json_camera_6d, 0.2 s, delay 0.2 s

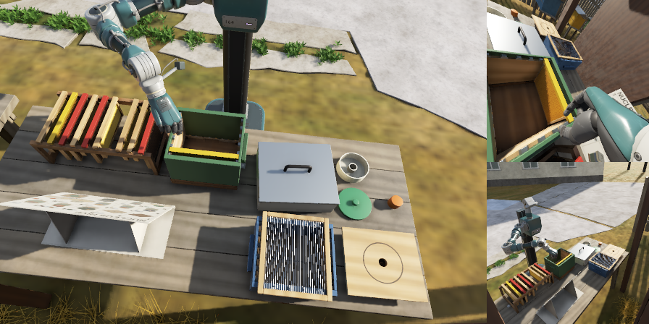R -227 -109 984, -6 49 87, 55 74 -38, 11, tips 14 27 125, 17 61 126, 6 45 62, -10 43 56, -21 42 51. Base. Camera 1052, 5 -49 -87
{"arm": {"position": [-0.227, -0.109, 0.984], "rotation": [0.830, -0.459, 0.317, 0.555, 0.740, -0.381], "gripper": 0.011, "thumb": [0.014, 0.027, 0.125], "index": [0.017, 0.061, 0.126], "middle": [0.006, 0.045, 0.062], "ring": [-0.010, 0.043, 0.056], "little": [-0.021, 0.042, 0.051]}, "base": [0.000, 0.000, 0.000]}

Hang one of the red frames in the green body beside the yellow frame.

{"arm": {"position": [-0.290, -0.144, 1.000], "rotation": [0.469, -0.753, 0.462, 0.881, 0.437, -0.183], "gripper": 0.012, "thumb": [0.014, 0.026, 0.124], "index": [0.017, 0.062, 0.126], "middle": [0.006, 0.045, 0.062], "ring": [-0.010, 0.042, 0.056], "little": [-0.021, 0.041, 0.052]}, "base": [0.000, 0.000, 0.000]}
